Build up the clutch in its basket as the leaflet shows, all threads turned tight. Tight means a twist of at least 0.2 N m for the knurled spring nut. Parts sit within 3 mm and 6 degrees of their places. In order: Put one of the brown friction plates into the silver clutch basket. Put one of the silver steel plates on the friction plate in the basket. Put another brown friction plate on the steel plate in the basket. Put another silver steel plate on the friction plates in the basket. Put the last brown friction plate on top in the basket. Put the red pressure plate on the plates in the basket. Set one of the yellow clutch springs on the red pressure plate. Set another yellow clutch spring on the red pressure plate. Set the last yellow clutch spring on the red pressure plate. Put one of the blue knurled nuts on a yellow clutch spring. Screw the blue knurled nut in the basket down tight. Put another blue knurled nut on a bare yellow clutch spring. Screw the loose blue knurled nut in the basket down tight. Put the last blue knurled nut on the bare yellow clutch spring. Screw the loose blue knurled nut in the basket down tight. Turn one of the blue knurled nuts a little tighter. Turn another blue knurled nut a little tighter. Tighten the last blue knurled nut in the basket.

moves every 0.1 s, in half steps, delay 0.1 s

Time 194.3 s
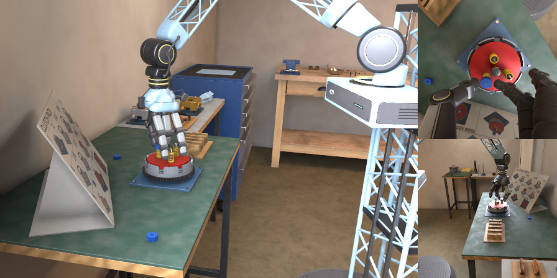C517 R463593544500600500556500417030t500471675i530595676m500524678r470595676e533446594

Rt500504500i500529481m500497500r500530480
R501500501m500496500
Rt500504500i500510492r500511491
Rt500499500m500496500
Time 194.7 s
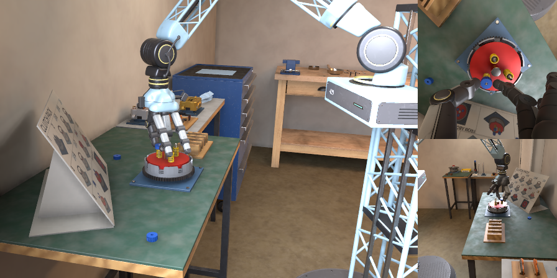C517 R463593544500600500556500417024t500474676i530623658m500521678r470624658e533446594

R501500499500506500500m500496500
R501500499500514500500t500501500m500499500
R500500500500522500500t500512496i500496503m500485494r500496503
R500500500500530500500t500522492i500493506m500472487r500494505
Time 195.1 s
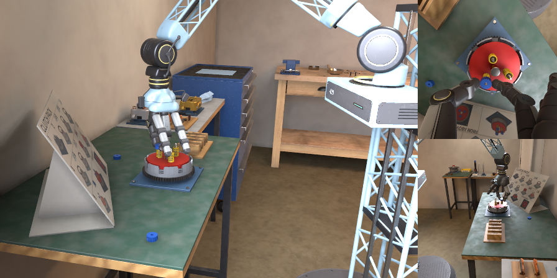C517 R463593544500600500548500412021t500474676i530623658m500518678r470623658e533445593

R500500500500536500500t500527489i500492506m500464481r500492506
R500498500500538500500i500492506r500492506
R500498500501536501500t500526489i500492506r500492506
R500498500501536501500i500492505m500464481r500492505
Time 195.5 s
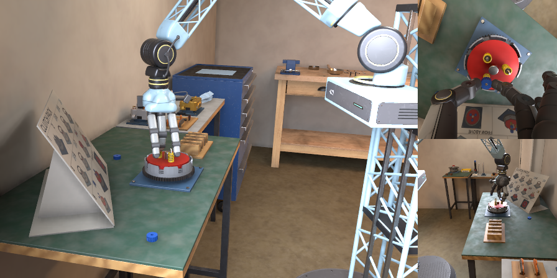C517 R463593544500600500524500403018t500476675i530614666m500518677r470614665e533443589

R501498499500538500500i500492505r500492505
R500498500500538500500i500492505r500492505
R500498500500536500500i500492505r500493504
R501498499501536501500i500492505r500493504
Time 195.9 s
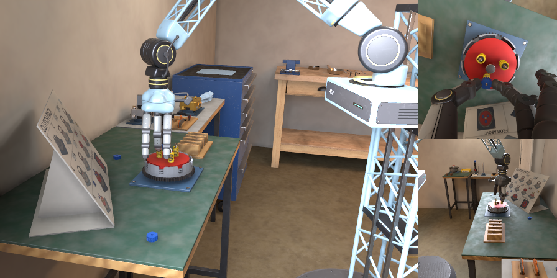C517 R462593544500600500498500400018t500476675i530604672m500518677r470605671e534442585

R501498499500538500500i500492504r500494504
R501498499500538500500r500495503
R500498500500538500500r500494503
R501498499501538501500i500498501
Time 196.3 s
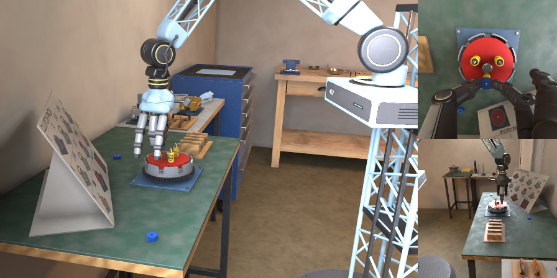C517 R462593544500600500472500404018t500476675i530596676m500518677r470598675e534440582

R501498499501538501500
R501498499500538500500
R501498499500538500500
R501498499500538500500
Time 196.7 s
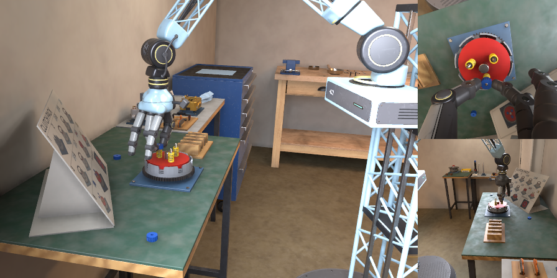C517 R462593544500600500448500415018t500476675i530595676m500518677r470595676e534439578

R501498499500530500500
R501498499500520500500
R501498499500514500500
R501498499500514500500
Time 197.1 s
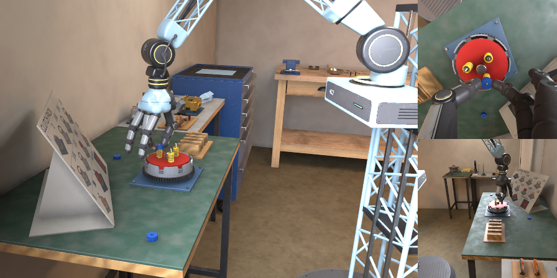C517 R462593544500600500435500424018t500476675i530595676m500518677r470595676e534438575

R501498499500514500500
R501498499500514500500
R501498499500510500500
hold
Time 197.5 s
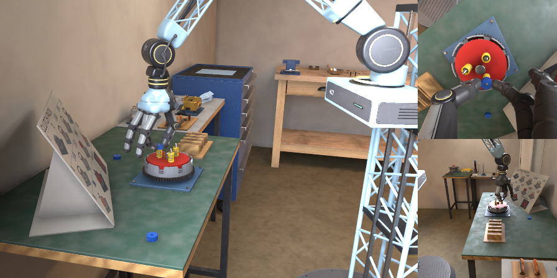C517 R462593544500600500429500430018t500476675i530595676m500518677r470595676e534438574

hold
R501498499500498500500t500517494m500475489
R501498499500488500500t500504499m500494498
R503498497501458499500t500499500m500500501
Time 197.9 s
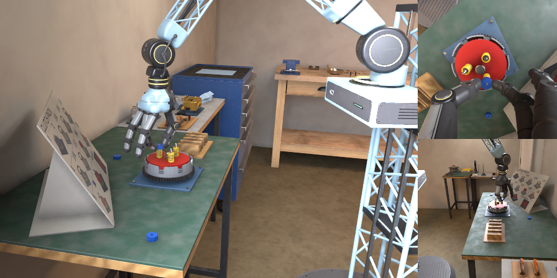C517 R462593544500600500431500427020t500475675i530595676m500518678r470595676e534438575

R503500497501428499500m500501500
R501500499500412500500t500500499
R501500501500408500500t500500499m500500499
R499500501500408500500t500498499m500503499
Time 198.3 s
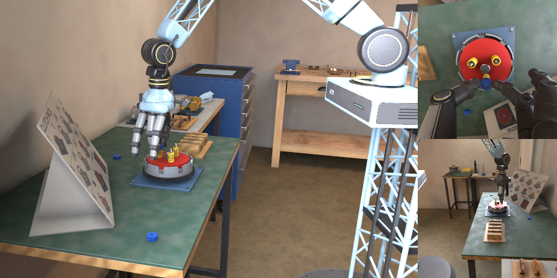C517 R463593544500600500482500402024t500473675i530595676m500520678r470595676e534440583

R500502500500408500500m500503499
R500500500500408500500t500497500
R501502501499414499500t500499500i500502499r500502499
R500500500500446500500i500515492m500503501r500514492
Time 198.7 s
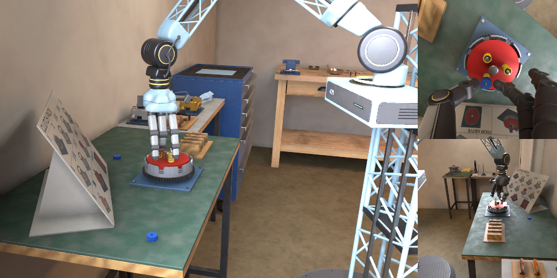C517 R463593544500600500545500411029t500471675i530595676m500523677r470595676e533445592

R500500500500480500500t500501501i500522487m500503501r500520489
Ri500522486m500503501r500518489
Ri500514489r500513491
Ri500508493r500510492
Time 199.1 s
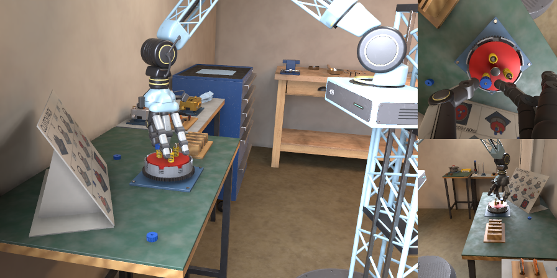C517 R463593544500600500553500415031t500471676i530620661m500526678r470616664e533446593

Ri500504496
R500500500t500503500i500506495m500497500r500505496
Rt500505500m500495500
R501502501t500505500
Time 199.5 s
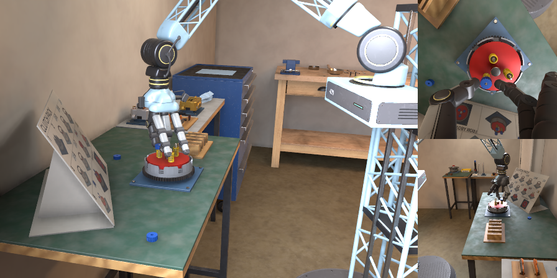C517 R463593544500600500553500415027t500473676i530622659m500524678r470624657e533446593

R501500501t500499500m500495500
Rt500499500m500495500
Rm500499500
Rt500511497i500499501m500487495r500497502
Rt500521492i500495504m500473487r500493506
